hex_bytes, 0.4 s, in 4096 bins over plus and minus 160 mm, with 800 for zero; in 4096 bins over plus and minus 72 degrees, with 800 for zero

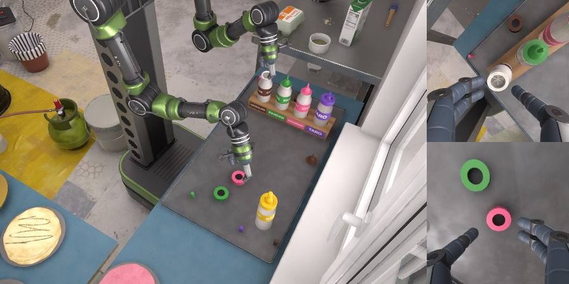R 87 1064 691, 0 100 0, -41 0 91, 61, tips 0 -39 145, 12 39 147, -12 38 147. L 202 927 1059, 7 97 22, 25 20 -95, 42, tips 0 30 145, 12 -29 146, -12 -29 147. Base. Camera 1137, -1 79 61, 100 1 0

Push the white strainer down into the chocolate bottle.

8047FF8008008008008368008008008008008008008008007FE80A8BE82F8167C2AB0800800800800800800800800800800800800
